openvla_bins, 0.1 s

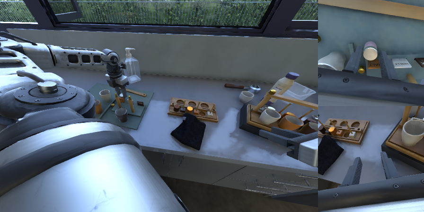R 377 89 359, -19 -16 97, 97 -16 16, 41. L -217 -68 620, 0 70 71, 87 35 -35, 37. Base. Head 48 45. Camera 440, 0 -71 -71

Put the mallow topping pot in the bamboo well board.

128 128 128 128 128 128 95 128 128 128 130 128 128 37 128 128 128 128 128
